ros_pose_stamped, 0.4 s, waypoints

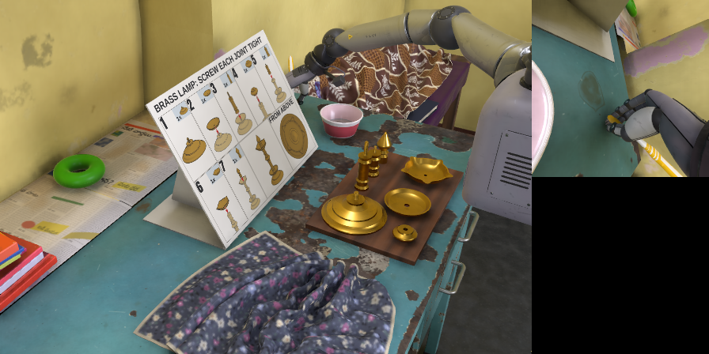R 651 -325 24, 12 -16 -98, 79 61 0, 6, tips 12 28 105, 18 47 106, 3 47 106, -10 41 102. Base. Camera -31 905 734, 44 -71 -55, -85 -53 1
pose: {position: {x: 0.6510, y: -0.3254, z: 0.0236}, orientation: {x: 0.437, y: 0.894, z: -0.043, w: 0.090}}
gripper: {position: 0.0062}
thumb: {thumb_x: 0.0122, thumb_y: 0.0283, thumb_z: 0.1046}
index: {index_x: 0.0176, index_y: 0.0475, index_z: 0.1060}
middle: {middle_x: 0.0029, middle_y: 0.0469, middle_z: 0.1058}
ring: {ring_x: -0.0105, ring_y: 0.0406, ring_z: 0.1020}
base: {forward: 0.0000, left: 0.0000, turn_left: 0.000}

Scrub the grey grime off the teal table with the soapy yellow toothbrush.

pose: {position: {x: 0.6480, y: -0.2841, z: 0.0146}, orientation: {x: 0.439, y: 0.893, z: -0.042, w: 0.085}}
gripper: {position: 0.0000}
thumb: {thumb_x: 0.0130, thumb_y: 0.0494, thumb_z: 0.0966}
index: {index_x: 0.0168, index_y: 0.0346, index_z: 0.1009}
middle: {middle_x: 0.0033, middle_y: 0.0404, middle_z: 0.1026}
ring: {ring_x: -0.0101, ring_y: 0.0389, ring_z: 0.1012}
